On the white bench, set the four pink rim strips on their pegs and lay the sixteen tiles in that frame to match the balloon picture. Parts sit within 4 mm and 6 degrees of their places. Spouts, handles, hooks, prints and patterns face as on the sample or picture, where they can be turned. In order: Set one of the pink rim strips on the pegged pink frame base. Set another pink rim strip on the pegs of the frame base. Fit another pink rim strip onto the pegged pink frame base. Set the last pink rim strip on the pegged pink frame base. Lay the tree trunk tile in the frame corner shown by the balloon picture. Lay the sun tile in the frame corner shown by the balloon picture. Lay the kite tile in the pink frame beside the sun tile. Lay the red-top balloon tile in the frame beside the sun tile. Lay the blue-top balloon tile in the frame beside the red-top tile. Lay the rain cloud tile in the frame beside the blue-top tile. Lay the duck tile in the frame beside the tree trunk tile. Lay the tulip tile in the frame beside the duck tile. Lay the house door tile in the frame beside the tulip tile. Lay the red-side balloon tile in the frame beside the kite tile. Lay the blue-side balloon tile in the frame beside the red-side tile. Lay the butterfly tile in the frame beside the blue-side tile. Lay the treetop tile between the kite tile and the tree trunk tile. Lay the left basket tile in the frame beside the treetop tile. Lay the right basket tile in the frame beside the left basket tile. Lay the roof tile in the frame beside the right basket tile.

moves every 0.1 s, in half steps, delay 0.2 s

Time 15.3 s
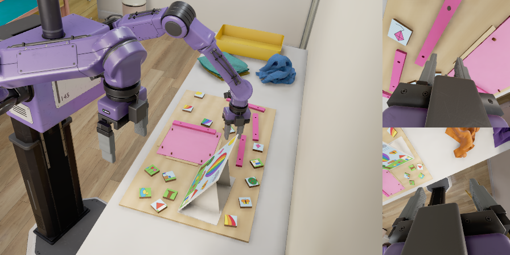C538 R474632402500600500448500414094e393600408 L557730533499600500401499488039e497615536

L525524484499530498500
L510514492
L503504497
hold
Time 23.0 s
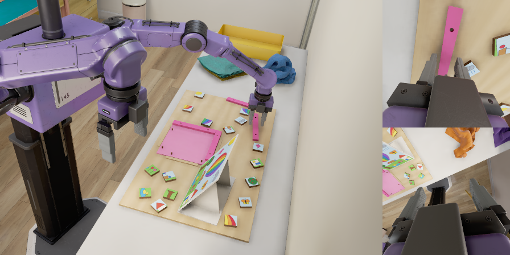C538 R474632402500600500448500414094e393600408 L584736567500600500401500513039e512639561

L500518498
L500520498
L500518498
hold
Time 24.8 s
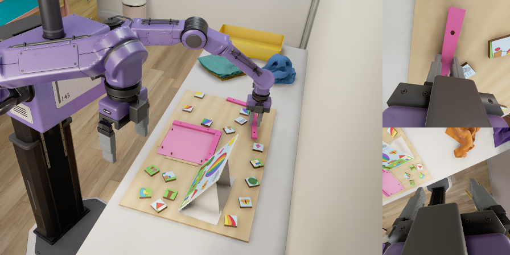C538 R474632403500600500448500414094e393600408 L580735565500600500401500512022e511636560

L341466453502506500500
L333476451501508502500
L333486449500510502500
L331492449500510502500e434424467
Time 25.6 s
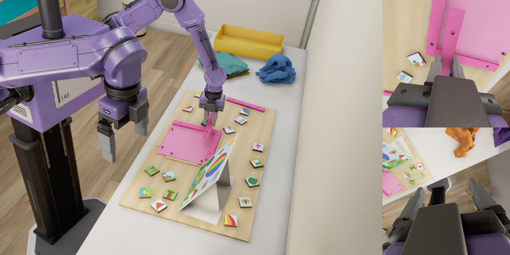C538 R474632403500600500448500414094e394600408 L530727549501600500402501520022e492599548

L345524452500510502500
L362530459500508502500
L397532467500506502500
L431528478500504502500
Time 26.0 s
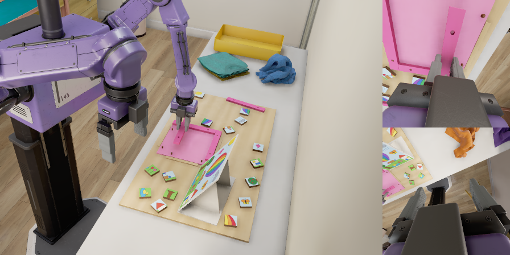C538 R474632402500600500448500414094e393600408 L504729541501600501403500525022e484593543

L464520489
hold
hold
L498500500
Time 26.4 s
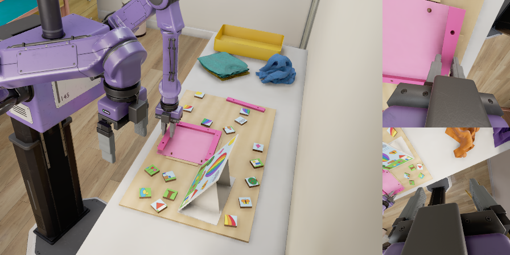C538 R474632402500600500448500414094e393600408 L492734537500600501404500528022e485595540

hold
hold
L499502498500502500500
L499506498
L498508500
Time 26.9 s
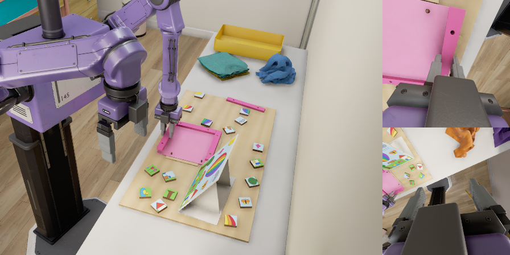C538 R474632402500600500448500414094e393600408 L492734537500600500404500528022e485595541

L500510500
L501508502
L501506502
L501506502
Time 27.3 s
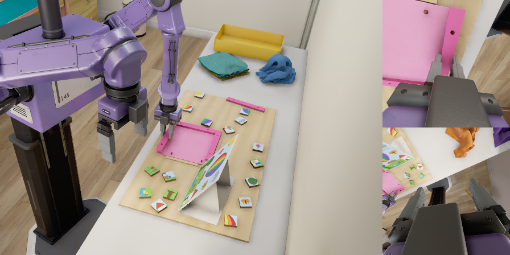C538 R474632402500600500448500414094e393600408 L492735537500600500404499529022e486596540

L500508500
L500514500
L500516500
L500516500
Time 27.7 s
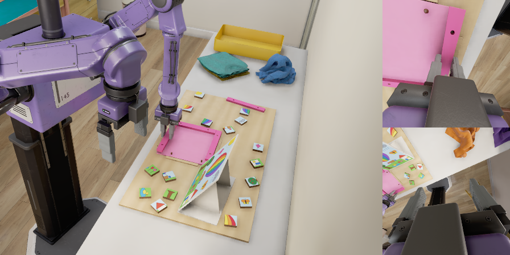C538 R474632403500600500448500414094e393600408 L492736537500600500404500528022e487597541

L498514500
hold
hold
hold
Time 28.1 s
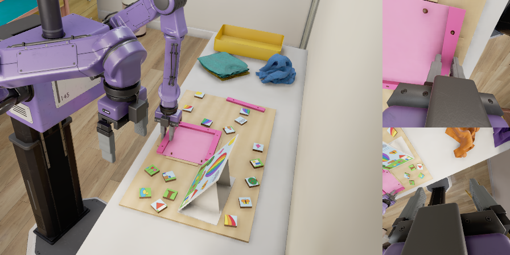C538 R474632403500600500448500414094e393600408 L492738537500600500404500528022e489599541

L500504500
L500500500500500500513
hold
hold
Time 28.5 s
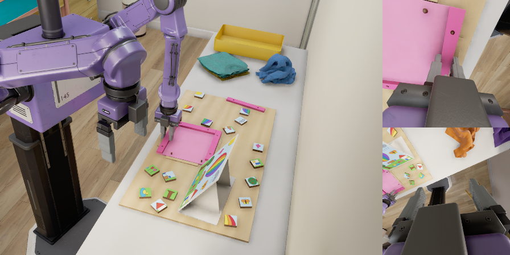C538 R474632403500600500448500414094e393600408 L492738537500600500404500528022e489599541

L498498500
L500496500
L505486505
L517476515500498500500
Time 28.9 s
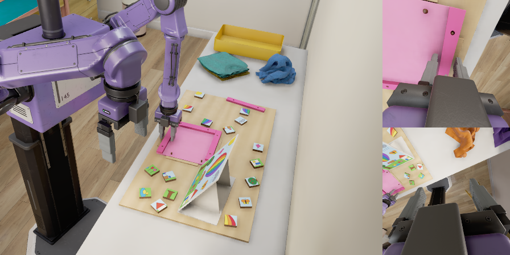C538 R474632403500600500448500414094e393600408 L492738537500600500404500528035e489599541

L543466536500490500500
L570460557500478500504
L600462579500462500500
L616470596500450500500e509492546
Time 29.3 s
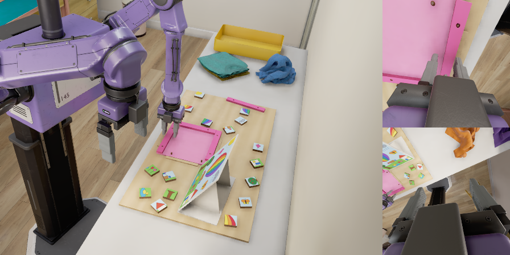C538 R474632402500600500448500414094e393600408 L496734541500600500403500525035e487596543

L626478604500442500500
L631484608500438500500
L631488608502436500500
L631492608502436499500
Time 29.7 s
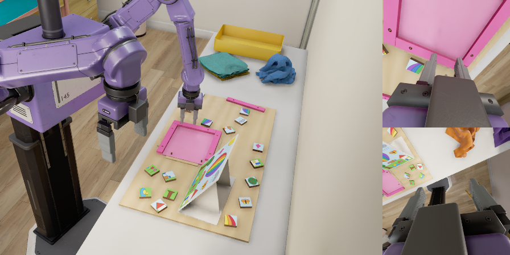C538 R474632403500600500448500414094e393600408 L515729556500600499400499498039e488594551

L631496608502436499500
L633500608500436498500e553564526
L633504610500436498500
L631508608500436498500
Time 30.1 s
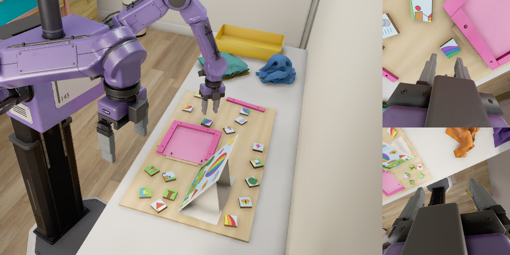C538 R474632402500600500448500414094e393600408 L537728573499600500408499462039e495600556

L631514608500436498500
L628520605502436500500
L621526599502438500500
L608532587500442498500
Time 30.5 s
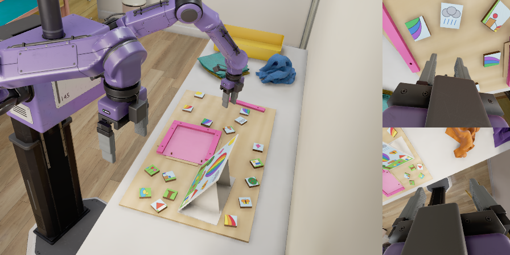C538 R474632402500600500448500414094e393600408 L559729591500600499428499431039e504613562

L580532566500454498500
L553530544501468496500
L527520523500482498500
hold
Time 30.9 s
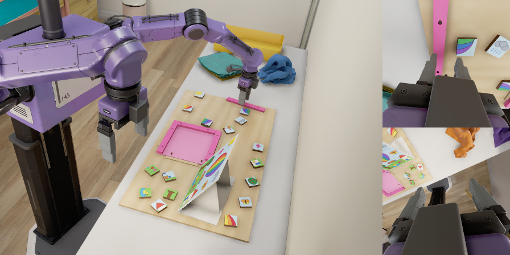C538 R474632403500600500448500414094e393600408 L575734605499600500452499412039e511633573

hold
hold
hold
hold
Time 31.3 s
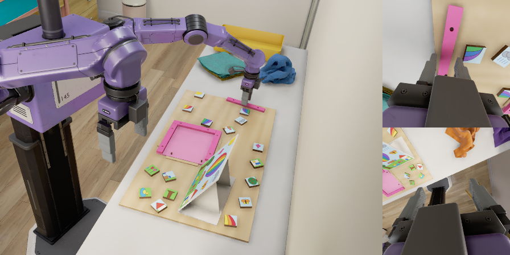C538 R474632402500600500448500414094e393600408 L578736607499600500457500410039e512640576

L502510499
L502518499500498498500
L502520500
L502518500
L502510500500500500500
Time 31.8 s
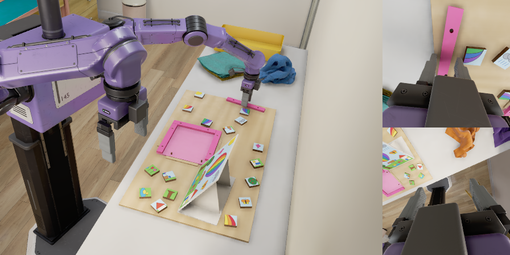C538 R474632403500600500448500414094e393600408 L578738607500600500458500409039e512641576

hold
hold
hold
L498500500500500500472
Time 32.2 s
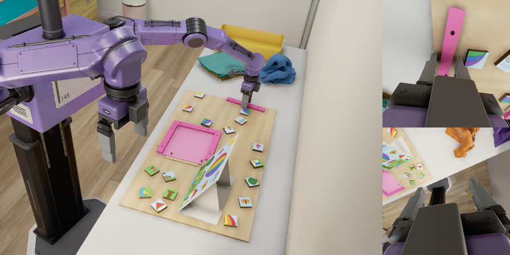C538 R474632403500600500448500414094e393600408 L578739607500600500458500409039e512643577

hold
hold
hold
hold
hold
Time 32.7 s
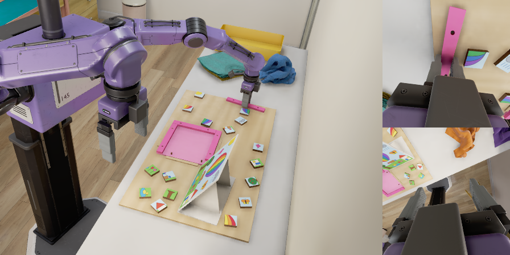C538 R474632403500600500448500414094e393600408 L578739607500600500458500409022e512643576

L495486495
L488472482e501462473
L469456451
L447448418
L423450388500498500500
L409456371500496502500
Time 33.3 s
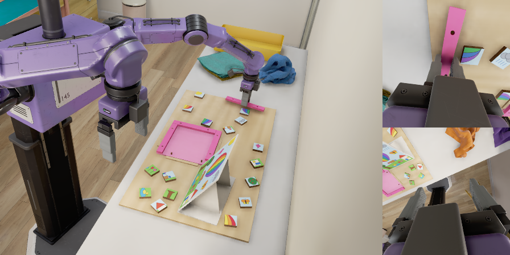C538 R474632403500600500448500414094e393600408 L576736604500600500458500409022e512637573

L399468361500494502500e453402395
L398476356500494502500e445418393
L397484354500492502500
L397490352500492502500
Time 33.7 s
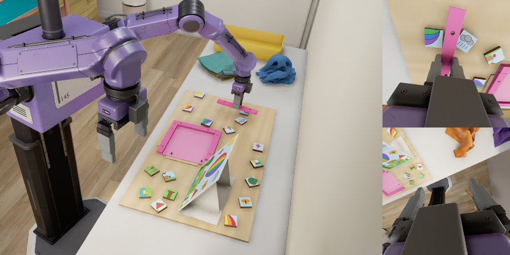C538 R474632402500600500448500414094e393600408 L563729584501600500460500409022e506618557

L396494352500492502500
L396498352500494502500e425464406
L396502352500494502500
L397508352500492502500e423478421
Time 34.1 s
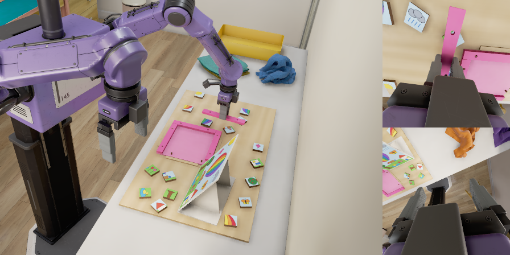C538 R474632402500600500448500414094e393600408 L546727560501600500464500407022e496607541

L397512352500492502500e434478444
L397516354500492502500e445480463
L403522362500492502500e459488473
L412528374e472498474
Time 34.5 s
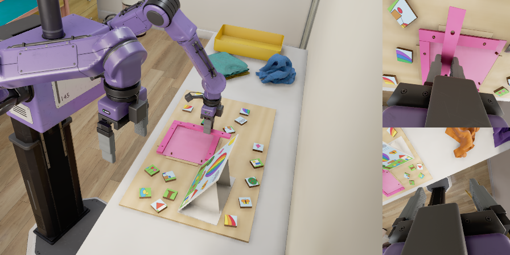C538 R474632402500600500448500414094e393600408 L530727536501600500468501405022e483603527

L434530403498496501500e487508480
L456528431498496501500e499512487
L476520463
hold
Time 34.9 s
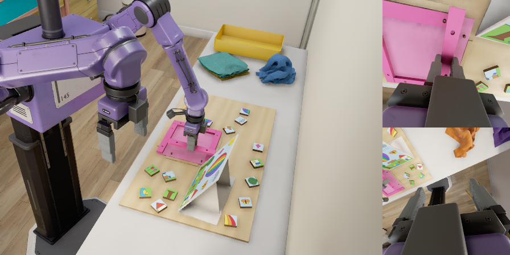C538 R474632402500600500448500414094e393600408 L515731516500600501471501404022e477602522

L497504495
hold
hold
hold
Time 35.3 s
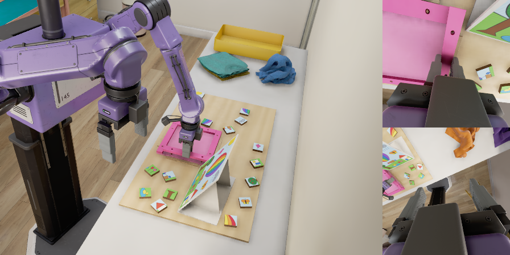C538 R474632403500600500448500414094e393600408 L512734511500600500472500404022e477603522

L498502500
L499506498e507502504
L499510498e511504505
L500510500e513504507
L500508502e509504504
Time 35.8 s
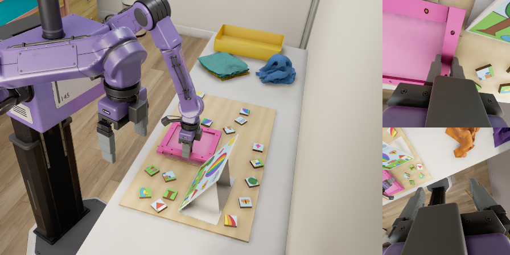C538 R474632402500600500448500414094e393600408 L512734511500600500472500404022e477604522

L499506504e507502504
L500508502500500500500
L500510502
L500516502
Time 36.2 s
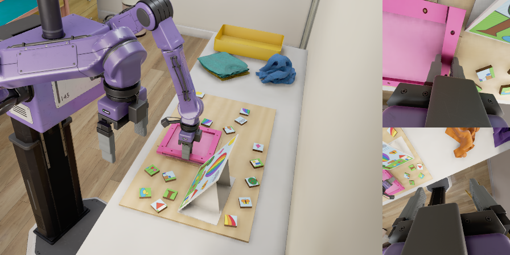C538 R474632402500600500448500414094e393600408 L512735511500600500472500404022e479604523

L500520502
L500524502
L500526502
L498526501
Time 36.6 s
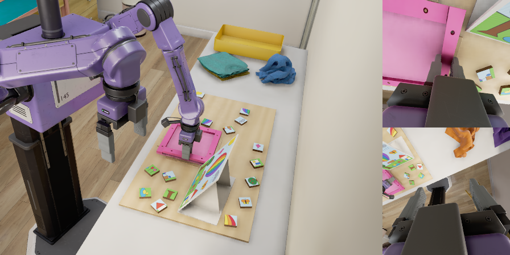C538 R474632403500600500448500414094e393600408 L512736511499600500473500404022e480605523

hold
hold
hold
L498514501
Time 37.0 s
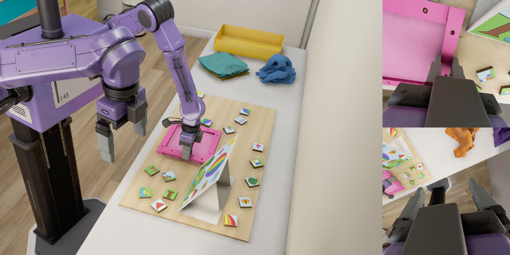C538 R474632402500600500448500414094e393600408 L512736511497600501473500404022e480605522

L498506501
L500494498
L500478500
hold
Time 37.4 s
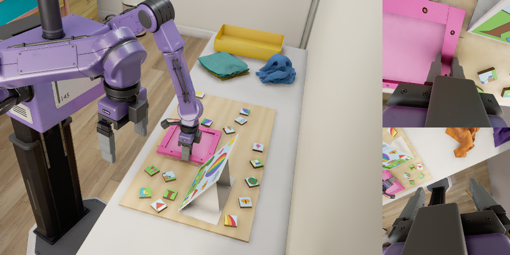C538 R474632403500600500448500414094e393600408 L512738511500600500472500404022e480605522

hold
L498496500
hold
hold
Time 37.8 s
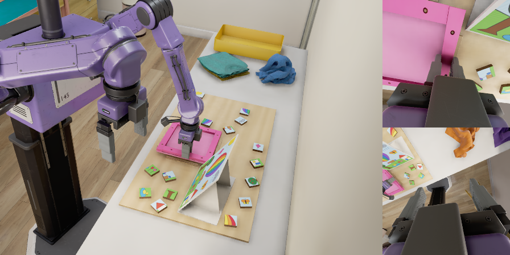C538 R474632403500600500448500414094e393600408 L511735511500600500472500404022e479604523

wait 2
L500498498
hold
L501502496
L500506498
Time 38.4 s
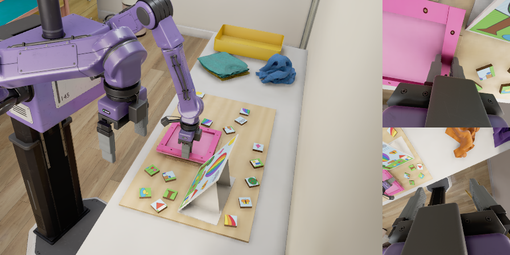C538 R474632403500600500448500414094e393600408 L511735511500600500472500404022e479603523

L500508500
L500506502
L500506502
L498508501
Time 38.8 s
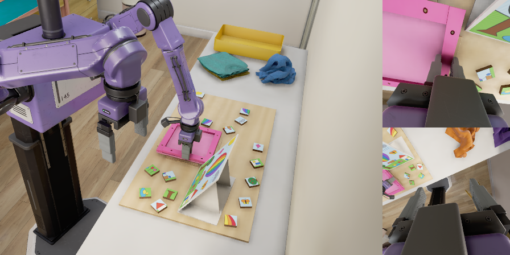C538 R474632402500600500448500414094e393600408 L512736511500600500472500404022e479604523

L498512501
L498514501
L498516501
L498518501
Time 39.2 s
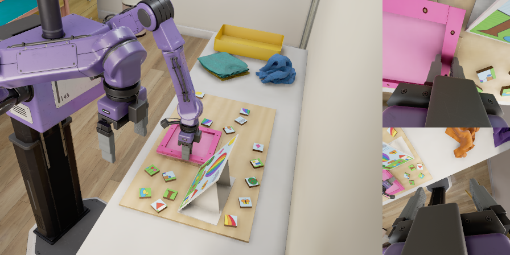C538 R474632403500600500448500414094e393600408 L512737511501600499472500404022e480605523

hold
hold
hold
hold
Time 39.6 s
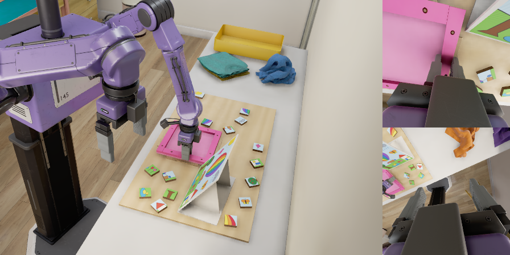C538 R473632403500600500448500414094e393600408 L512737511501600499472499404022e480605523

hold
L500522502
L500526502
L500528502
L500532502503502503500
hold
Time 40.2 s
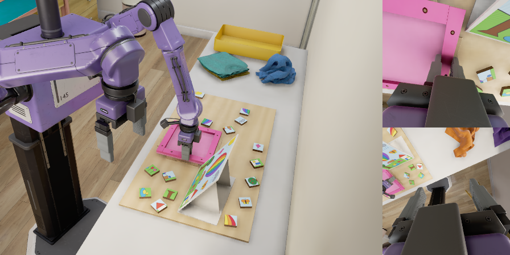C538 R473632403500600500448500414094e393600408 L512737511501600499472499404022e481605523

hold
hold
L498534501
hold
L498536501
L498538501
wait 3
L500524502
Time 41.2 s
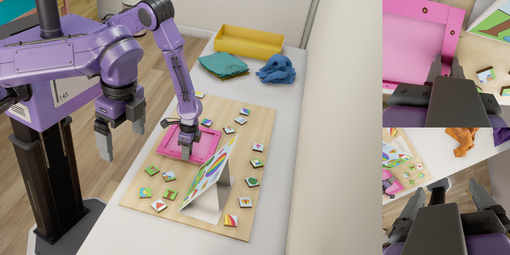C538 R473632403501600500448500414094e393600408 L512737511501600498472499404022e481605523

L500512502
L498508501
L498508501503502503513
hold
hold
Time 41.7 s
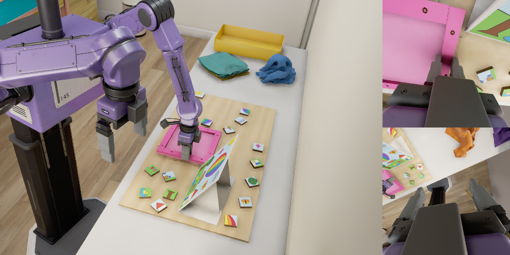C538 R474632403500600500448500414094e393600408 L512737511502600499472499404022e480605523

hold
hold
L500494500
L500490500
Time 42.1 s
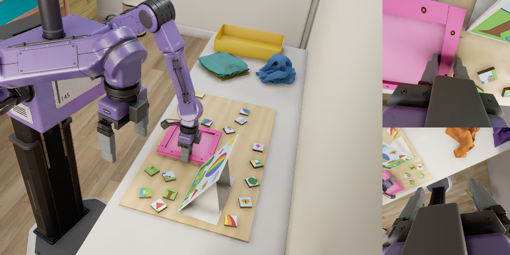C538 R474632402500600500448500414094e393600408 L511738511500600500471500404035e480606522

L502488500
L500488500
L500490502
hold
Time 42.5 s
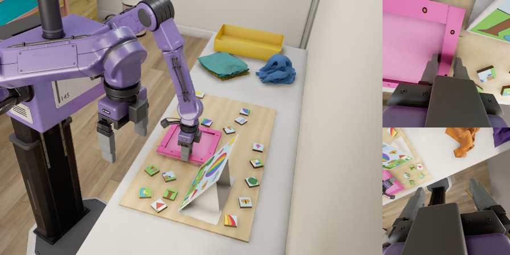C538 R474632402500600500448500414094e393600408 L512736511500600500471500404035e480605523

L497498503
hold
hold
hold
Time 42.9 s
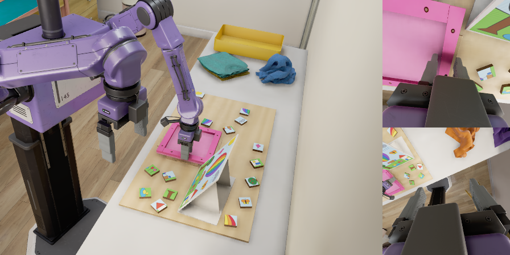C538 R474632402500600500448500414094e393600408 L511735511500600500471500404035e479604523

L500500500500500500465
hold
hold
hold
L500502500
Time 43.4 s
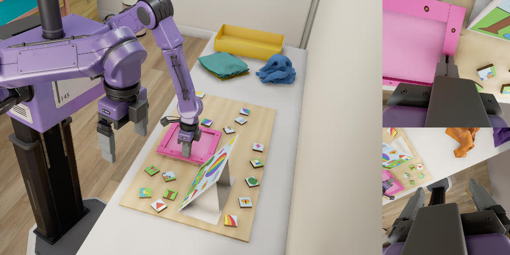C538 R474632402500600500448500414094e393600408 L511735511500600500471500404000e479603523

L500506500
L500510500
L500514500
L500518500
L500522500
